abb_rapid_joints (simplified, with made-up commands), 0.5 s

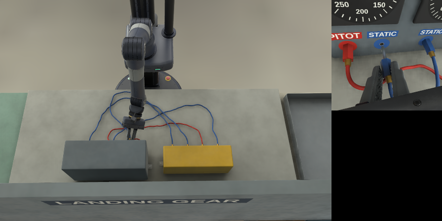R joints 2 59 104 19 -36 147, 598 -59 50, 76 -22 -61, 1 -94 35, 16. Torso joints 595. Base. Camera 1144 110 1547, -43 1 -90, 1 100 1
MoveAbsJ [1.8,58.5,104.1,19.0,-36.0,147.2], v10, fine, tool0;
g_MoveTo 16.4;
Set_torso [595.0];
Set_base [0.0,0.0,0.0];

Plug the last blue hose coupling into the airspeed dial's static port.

MoveAbsJ [1.6,59.4,100.2,20.8,-33.1,145.3], v40, fine, tool0;
g_MoveTo 0.4;
Set_base [-0.1,0.0,0.0];
